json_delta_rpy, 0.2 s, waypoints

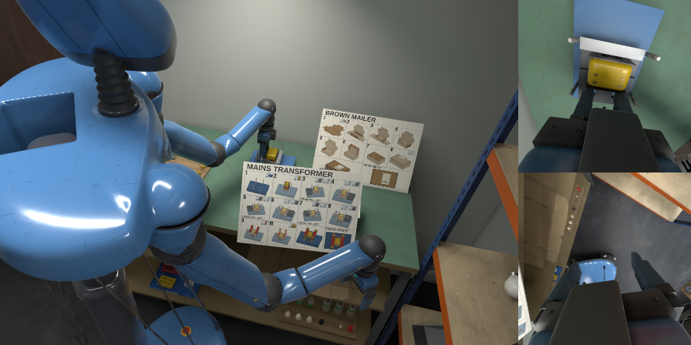R 590 -242 906, 0 0 -100, 0 -100 0, 94. L 581 482 945, 0 0 -100, -58 -81 0, 38. Base. Camera 34 -693 1936, 31 69 -65, 93 -38 4

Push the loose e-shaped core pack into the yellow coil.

{"right": {"position": {"x": -0.1, "y": 0.0, "z": 0.2}}, "left": {"position": {"x": -9.6, "y": 6.4, "z": 9.2}, "rotation": {"roll": 0.0, "pitch": 0.1, "yaw": 0.0}}}
